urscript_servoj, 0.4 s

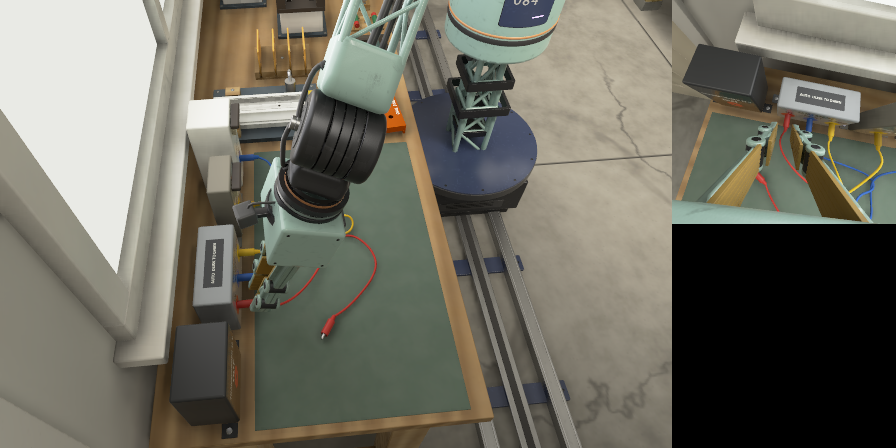R joints 34 63 73 -29 35 76, 836 -651 829, 2 -35 -94, -100 -6 0, 27. Torso joints 171. Base. Camera 1226 -573 1546, -58 6 -82, 10 100 0
servoj([0.5882, 1.1014, 1.2698, -0.5097, 0.6089, 1.3215])
rq_move(216)
set_torso([0.171])
set_base([0.000, 0.000, 0.0000])

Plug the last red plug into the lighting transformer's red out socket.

servoj([0.5779, 1.0130, 1.4518, -0.4390, 0.3886, 0.8567])
